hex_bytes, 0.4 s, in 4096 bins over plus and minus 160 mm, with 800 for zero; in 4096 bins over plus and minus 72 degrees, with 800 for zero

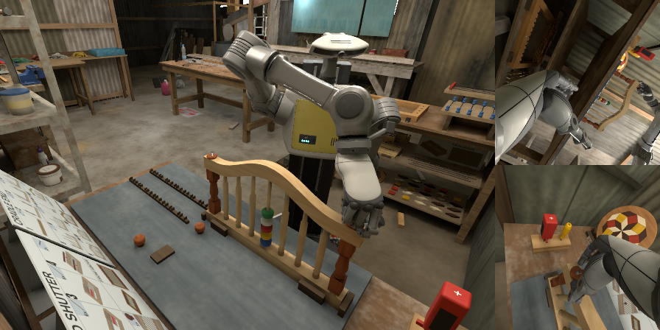R 230 371 426, 2 99 16, 6 16 -99, 22, tips 15 25 122, 17 79 123, 7 47 74, -10 44 66. L 409 760 843, -61 -77 -19, 38 -50 77, 104, tips 9 10 133, 25 -112 135, 6 -113 135, -11 -113 131. Base. Camera 1395, 1 49 87, 100 -2 0

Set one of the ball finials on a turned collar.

7FE7F37A7800800800C228008008007FF7F18008008008288017FE81D800800800800800800000800800800800800800800800800800800800800800800
